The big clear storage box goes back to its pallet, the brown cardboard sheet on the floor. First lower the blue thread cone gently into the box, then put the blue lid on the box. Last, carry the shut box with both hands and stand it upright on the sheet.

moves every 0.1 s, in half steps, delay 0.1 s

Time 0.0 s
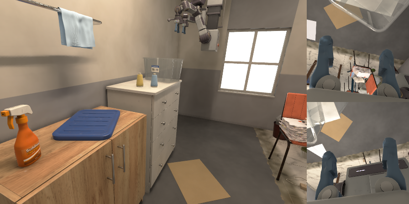C516 R589431755500600500541500591072e641393781 L556441662500600500541500591072e605388692

hold
B500502500
B500506500
B500512500
B500519500
B500526500
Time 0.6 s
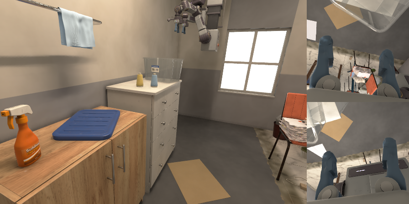C516 R588431753500600500541500591072e640393779 L555442660500600500541500591072e604388690

B499533500
B499539500
B499544500
B500549500
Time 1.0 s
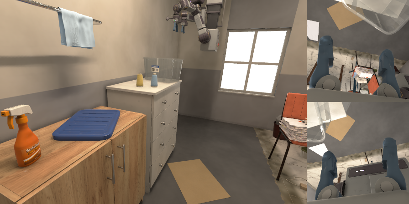C516 R583431741500600500541500591072e635393767 L550442648500600500541500591072e599388678

B500554500
B499559500
B499563500
B499567500
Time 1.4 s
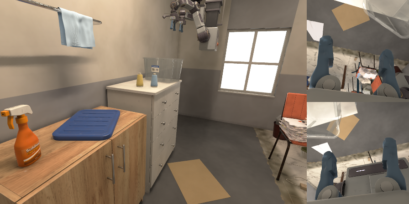C516 R574431722500600500541500591072e626393747 L541441628500600500541500591072e591388659

B499570500
B499573500
B499575500
B499577500
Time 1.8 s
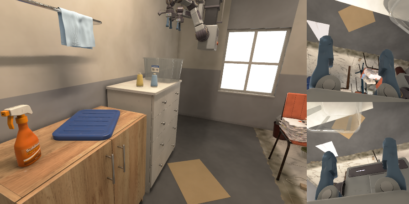C516 R563431696500600500541500591072e615393721 L530441602500600500541500591072e579388633

B499578500
B499578501
B499578501
B499577500
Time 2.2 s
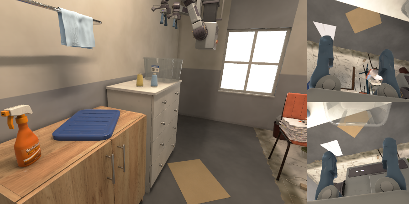C516 R550431666500600500541500591072e602393692 L517441573500600500541500591072e567388604

B499576500
B499574500
B499572500
B500569500
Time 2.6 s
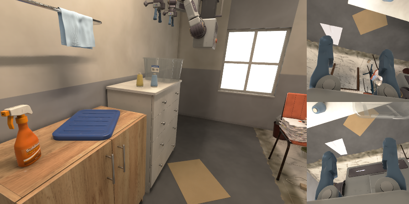C516 R537431638500600500541500591072e589393664 L505441544500600500541500591072e554388575

B500566500
B499562500
B499558500
B499553500
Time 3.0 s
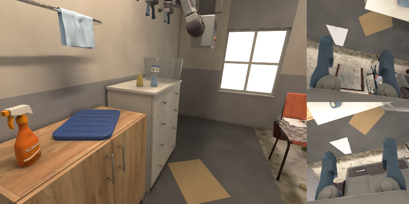C516 R526431613500600500541500591072e578393639 L494441519500600500541500591072e543388550

B500548500
B499542500
B499536500
B500530500
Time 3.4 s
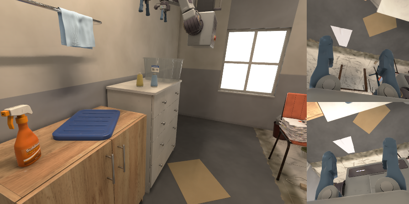C516 R518431594500600500541500591072e570393620 L485441501500600500541500591072e535388531

B500524500
B500518500
B500511500
hold
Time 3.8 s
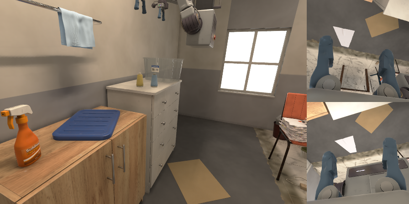C516 R514431585500600500541500591072e566393610 L481441491500600500541500591072e531388522

hold
hold
Re509494495
Re526486487
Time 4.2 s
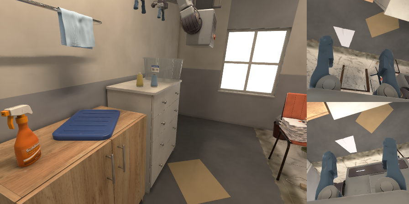C516 R514431584500600500541500591072e566393610 L481441490500600500541500591072e530388521

Re542478480
Re550476480
Re550478483
Re546480487
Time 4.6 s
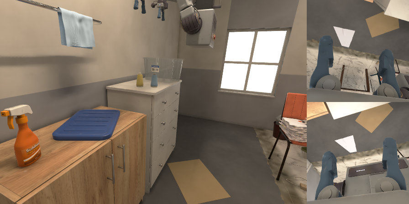C516 R514431584501600500541500591072e570390607 L481441490500600500541500591072e530388521

Re540484490
hold
Re526490492
hold
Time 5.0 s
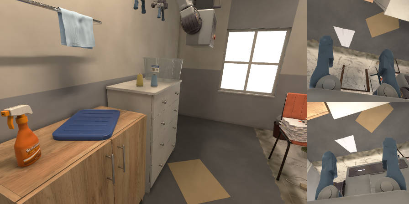C516 R513431584500600500541500591072e576388606 L481441490500600500541500591072e530388521

hold
hold
Re500500489
Re495504483
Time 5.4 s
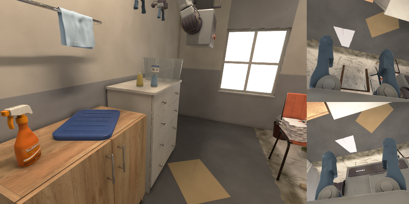C516 R514431584500600500541500591072e578387605 L481441490500600500541500591072e530388521

Re488508478
Re480512470
Re473518460
R500512500500498500500e503500497 L500506506501506501500
R499532501500496500500e460520478 L501514513504514502500e507502507
R496560504500492500500e448520497 L502524523507526502500e504500518
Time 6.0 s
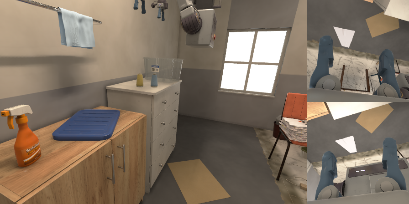C516 R513432584500600500541500591072e578387605 L481442491500600500543500591072e530388521

R497586508500490500500e481512463 L502534531508538503500e508500520
R505608511500486497500e441524551 L503542538510546505500e504504524
R503612511499486499500 L505546543511550503500
R504616516501484499500 L503546544513552505500
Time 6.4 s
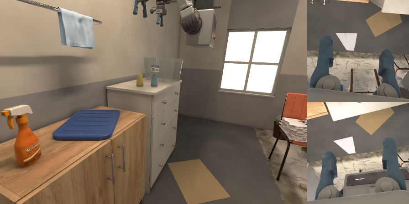C516 R510443583499600498537502593072e575389601 L481447495499600505559497580072e531389524

R526626530507482496500 L503546544513552505500
R544634546514480495500 L503546544513552505500e497506517
R543632548517478495500 L503548544513550505500e497506514
R520620533513480496500 L503546544513550505500
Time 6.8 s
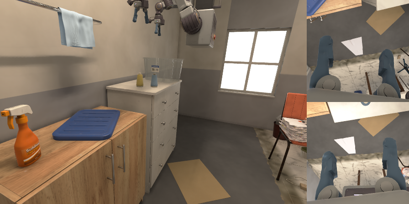C516 R509461584499600496530504595072e565393614 L482454502499599512579494561072e530390528

R502614517507482499500 L506546544513550505500
R497614511503484500500 L505546543513550505500
R495612510500486500500 L505546543513552505500e487508510
R494612508500486500500 L505548543513552505500e489506505
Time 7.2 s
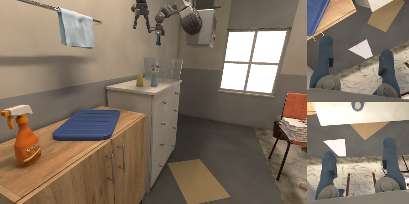C516 R510479587500600500521500598072e557400620 L482462509501598519593492537072e528392530

R494612508500486500500 L506546544513552505500
R494612508500486500500 L506546544513550505500
R494612508499486501500 L506546544513550505500
R494612508499486501500 L505546543513550505500e480514508
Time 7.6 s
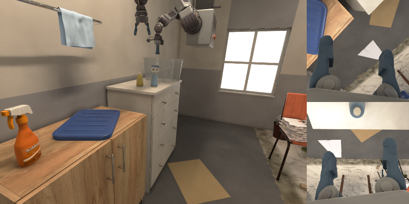C516 R509497589501600500513500599072e549408620 L483469516504597524599493509072e526393531

R494612508499486501500e458572502 L505546543513552505500e482512501
R494612508500486500500e459576500 L505546543513552505500e482512501
R493612510501486501500 L506546541513552505500
R494604508501486501500 L506544538511546506500
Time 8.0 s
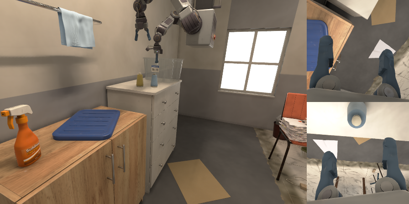C516 R508514590501600500506500600072e543418620 L484476522510595529598496481072e523395532

R494590506500488503500 L505538534510540505500
R496564504 L504528524508530503500
R497538503 L501516516504518502500
R499516501500498500500
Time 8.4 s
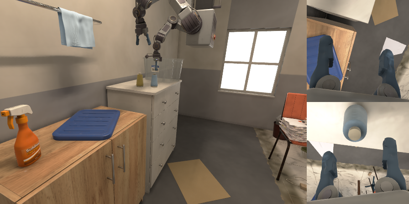C516 R508528591500600500500500600072e538429619 L484482528514594531592499461072e519398533

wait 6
L499498499
hold
hold
hold
R497504500
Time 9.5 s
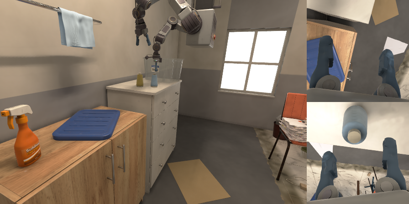C516 R508529591500600500499500600072e538430619 L484482528514594531591500459072e518399533

R490518498
R482536495
R480560497
R485576495499498501500
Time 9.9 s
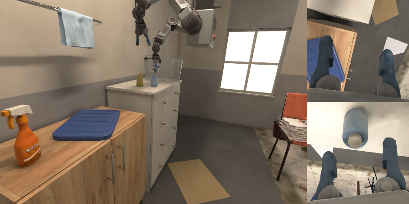C516 R506532591500600500499500600072e537432618 L484482528514594531591500459072e518399533

R490588498e487582495
R496588498e492582494
R500566500e494564500
hold
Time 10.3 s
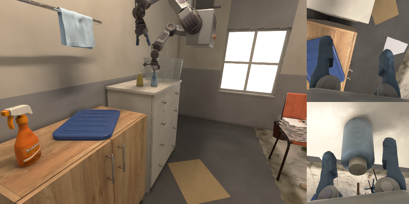C516 R504545590500600500498500600072e535443616 L484482528514594531591500459072e518398533

hold
R500506500501500501460
R500502500500500500460
R500500500500500500460
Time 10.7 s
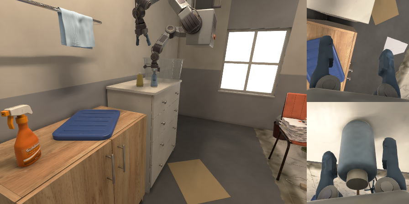C516 R504548590500600500498500600072e535448615 L484482528514594531591500459072e518398533

hold
R500500500500500500460
R500500500500500500460
R500500500500500500490
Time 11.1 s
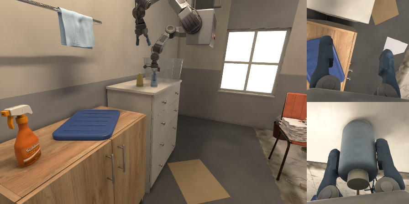C516 R504548590500600500498500600052e535448615 L484482528514594531591500459072e518398533

R500500500500500500490
R500496500500500500490
R500474500
R500444500
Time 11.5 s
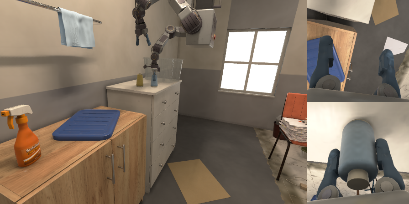C516 R504548590500600500498500600051e535448615 L484482528514594531591500459072e518398533

R499408501 L500500500
R499378501
R500362500
R500352500
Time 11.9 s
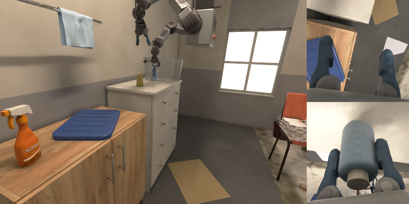C516 R504534590499600500498500600051e536439618 L484482528514594531591500459072e518398533

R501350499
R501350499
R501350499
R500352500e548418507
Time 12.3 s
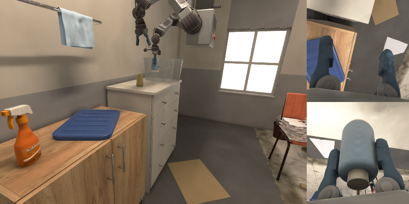C516 R504511590499600500498500600051e541422620 L484482528514594531591500459072e518398533

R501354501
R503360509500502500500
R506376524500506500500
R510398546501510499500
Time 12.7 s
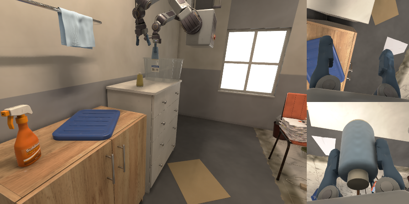C516 R504489591499600500499500600051e549409622 L484482528514594531591500459072e518399533

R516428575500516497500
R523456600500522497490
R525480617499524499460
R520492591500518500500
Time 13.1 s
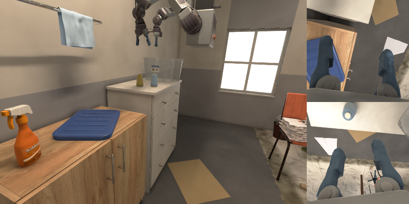C516 R507478602500600500507500600040e556402627 L484482528514594531591500459072e518399533

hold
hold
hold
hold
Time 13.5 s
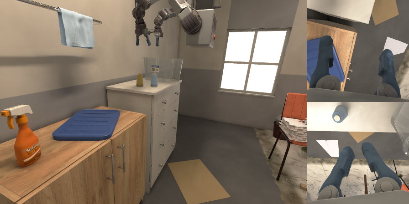C516 R509477611499600500513500599008e561401634 L484482528514594531591500459072e518399533

R499524490500498500505
R498548480500496500522
R499582467500494500500
R500604459500492500534
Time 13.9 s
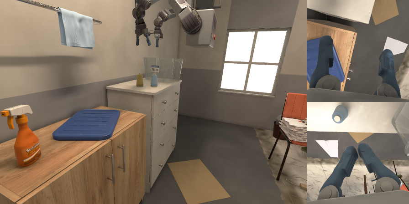C516 R509481610500600500512500599005e559402634 L484482528514594531591500459072e518399533

R498618452500490500500
R499626449500490500532
R499628449500490500500
R499628449500490500528
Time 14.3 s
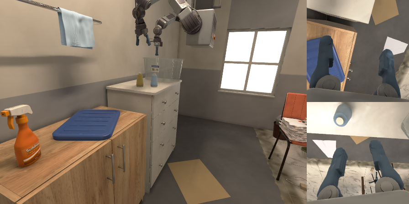C516 R508499603500600500508500600040e551410631 L484482528514594531591500459072e518399533

R499628449499490501500
R499626449499490501519
R498612455499490501500
R500594462500492500500
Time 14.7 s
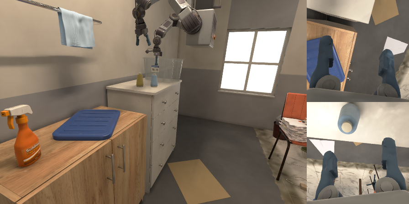C516 R508519595501600500502500600072e542422625 L484482528514594531591500459072e518399533

R499562473
hold
R500512494500498503500
hold
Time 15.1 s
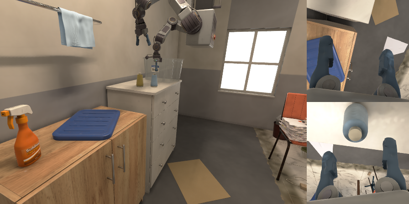C516 R508529591501600500499500600072e538431620 L484482528514594531591500459072e519399533

hold
hold
R490514501
R482528501
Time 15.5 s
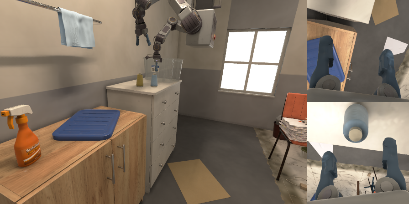C516 R508529591500600500499500600072e538431620 L484482528514594531591500459072e518399533

R476546501
R479558501
R486568500
R492572500500500500500
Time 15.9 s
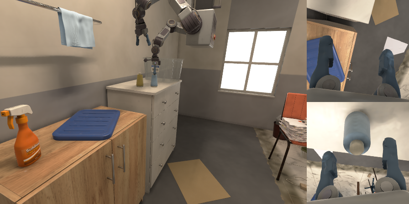C516 R505536591500600500499500600072e536436618 L484482528514594531591500459072e518399533

R497574500
R500570500
R500552500
hold
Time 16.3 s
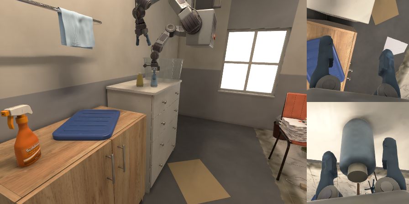C516 R504547591500600500499500600072e535446615 L484482528514594531591500459072e519399533

hold
R500502500500500500460
R500500500500500500460
R500500500500500500460
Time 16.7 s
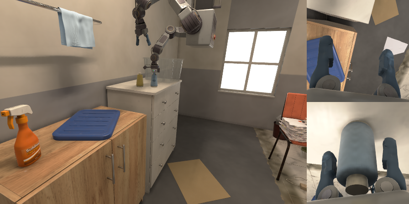C516 R504549591500600500499500600071e535449615 L484482528514594531591500459072e518399533

R500500500500500500460
R500500500500500500460
R500500500500500500460
R500500500500500500490
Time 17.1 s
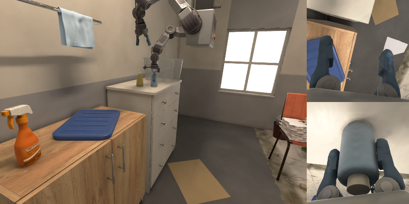C516 R504549591500600500499500600052e535449615 L484482528514594531591500459072e518399533

R500500500500500500490
R500496500500500500490
R500472500e501482513
R500444500
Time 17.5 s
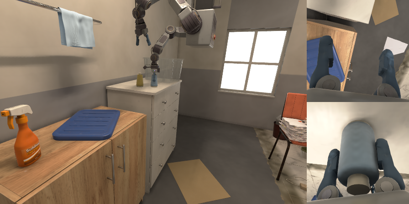C516 R504549591500600500499500600052e535449615 L484482528514594531591500459072e518399533

R500406500
R499378501
R500360500
R500352500
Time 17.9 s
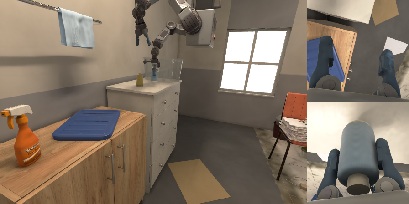C516 R504535591500600500499500600052e536440618 L484482528514594531591500459072e518399533

R500350500
R500350500
R500350500
R500352500
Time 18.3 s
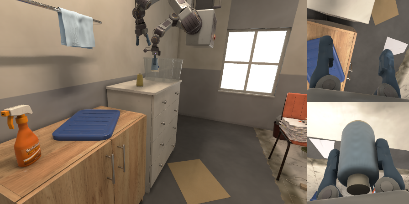C516 R504512591500600500499500600052e541423621 L484482528514594531591500459072e518399533

R501354501
R501358507
R507372521500504500500e549440511
R509392541500510500500e547450524
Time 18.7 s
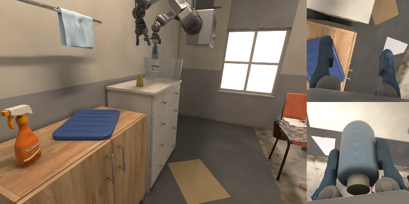C516 R504490592500600500499500600052e549410621 L484482528514594531591500459072e518399533

R517422570500516500500
R520450597499520499500
R527474621500524497500
R530490634500528497500
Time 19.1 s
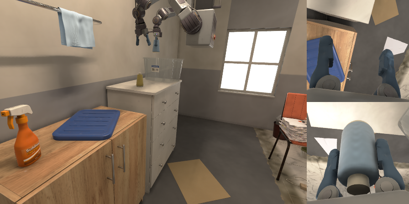C516 R506478602499600500507500600052e556403627 L484482528514594531591500459072e518399533

R532498641501530499500
R533502645501530499500
R531502647500530500500
R531502647500530500500
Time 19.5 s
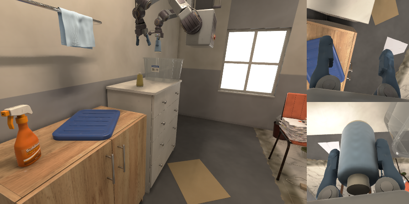C516 R511477624500600500522500598052e564401639 L484482528514594531591500459072e518399533

R531502647500532500500
R531502647503532500500
R533502648503532500500e534516545
R533502648503530500500
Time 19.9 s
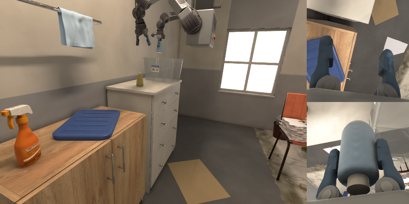C516 R516478646500600499538501593052e571402648 L484482528514594531591500459072e518399533

R533502648501530499500
R533502648501530499500
R533502648501530499500
R531502647503530500500
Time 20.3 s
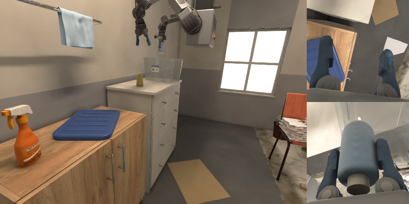C516 R520478669500600499552501586052e575405654 L484482528514594531591500459072e519399533

R529502632503528500500
R523500611503522500500
R515500574503516500500
hold
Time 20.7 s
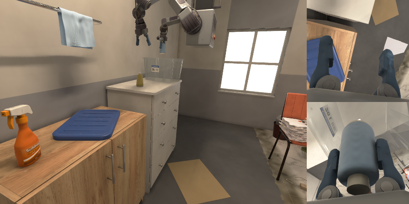C516 R525478688500600499563501577052e573409656 L484482528514594531591500459072e519399533

R502498517
hold
hold
hold
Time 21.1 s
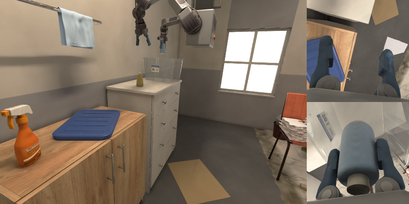C516 R525478692500600500565500576052e572410657 L484482528514594531591500459072e519399533

R500526500
R500558500
R500596500
R500622500
R500638500
